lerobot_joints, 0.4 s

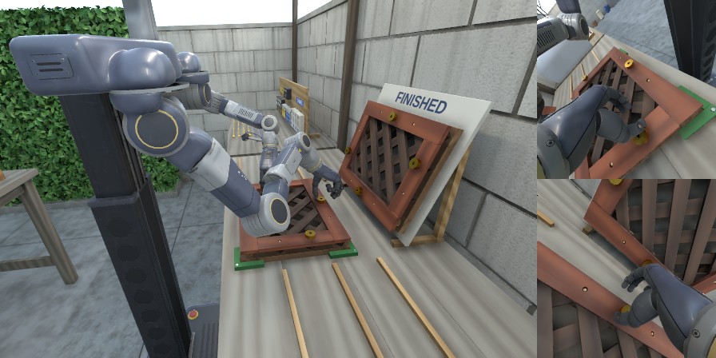R joints -12 41 -50 74 0 -81 56, 512 93 69, 0 0 -100, 100 6 0, 48, tips 15 11 125, 24 74 126, 6 74 125, -10 40 66, -21 39 60. L joints 79 74 -113 106 107 -64 -83, 308 217 73, -1 0 -100, 20 98 0, 32, tips 38 -27 121, 24 -74 126, 6 -74 125, -10 -40 66, -21 -39 59. Torso joints 633. Base. Camera 221 -696 536, 10 90 -43, 99 -13 -4
{"right_j1.pos": -11.7, "right_j2.pos": 40.8, "right_j3.pos": -49.6, "right_j4.pos": 74.4, "right_j5.pos": 0.0, "right_j6.pos": -80.6, "right_j7.pos": 56.0, "right_grip.pos": 50, "right_thumb_x.pos": 15.0, "right_thumb_y.pos": 10.7, "right_thumb_z.pos": 124.8, "right_index_x.pos": 23.6, "right_index_y.pos": 74.2, "right_index_z.pos": 125.6, "right_middle_x.pos": 6.1, "right_middle_y.pos": 73.9, "right_middle_z.pos": 124.9, "right_ring_x.pos": -10.1, "right_ring_y.pos": 40.2, "right_ring_z.pos": 65.8, "right_little_x.pos": -21.2, "right_little_y.pos": 39.5, "right_little_z.pos": 59.6, "left_j1.pos": 78.9, "left_j2.pos": 74.4, "left_j3.pos": -113.2, "left_j4.pos": 105.6, "left_j5.pos": 106.8, "left_j6.pos": -64.0, "left_j7.pos": -83.0, "left_grip.pos": 34, "left_thumb_x.pos": 37.7, "left_thumb_y.pos": -26.6, "left_thumb_z.pos": 121.4, "left_index_x.pos": 23.9, "left_index_y.pos": -74.1, "left_index_z.pos": 125.6, "left_middle_x.pos": 6.2, "left_middle_y.pos": -73.9, "left_middle_z.pos": 124.9, "left_ring_x.pos": -9.5, "left_ring_y.pos": -40.0, "left_ring_z.pos": 66.0, "left_little_x.pos": -20.8, "left_little_y.pos": -38.6, "left_little_z.pos": 59.1, "t1.pos": 632.6, "forward.pos": 0.0, "left.pos": 0.0, "turn_left.pos": 0.0}

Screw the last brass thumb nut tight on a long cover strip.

{"right_j1.pos": -6.4, "right_j2.pos": 39.1, "right_j3.pos": -49.3, "right_j4.pos": 77.2, "right_j5.pos": 1.7, "right_j6.pos": -78.2, "right_j7.pos": 49.0, "right_grip.pos": 38, "right_thumb_x.pos": 16.7, "right_thumb_y.pos": 22.4, "right_thumb_z.pos": 124.1, "right_index_x.pos": 23.6, "right_index_y.pos": 74.2, "right_index_z.pos": 125.6, "right_middle_x.pos": 6.1, "right_middle_y.pos": 73.6, "right_middle_z.pos": 125.2, "right_ring_x.pos": -10.2, "right_ring_y.pos": 40.2, "right_ring_z.pos": 65.6, "right_little_x.pos": -20.9, "right_little_y.pos": 39.5, "right_little_z.pos": 59.1, "left_j1.pos": 84.6, "left_j2.pos": 74.3, "left_j3.pos": -116.4, "left_j4.pos": 110.6, "left_j5.pos": 103.3, "left_j6.pos": -60.8, "left_j7.pos": -80.7, "left_grip.pos": 63, "left_thumb_x.pos": 14.5, "left_thumb_y.pos": 1.6, "left_thumb_z.pos": 123.8, "left_index_x.pos": 23.8, "left_index_y.pos": -74.2, "left_index_z.pos": 125.6, "left_middle_x.pos": 6.1, "left_middle_y.pos": -73.9, "left_middle_z.pos": 124.9, "left_ring_x.pos": -9.6, "left_ring_y.pos": -40.8, "left_ring_z.pos": 65.4, "left_little_x.pos": -20.5, "left_little_y.pos": -38.6, "left_little_z.pos": 59.1, "t1.pos": 632.1, "forward.pos": 0.7, "left.pos": 0.1, "turn_left.pos": 0.0}
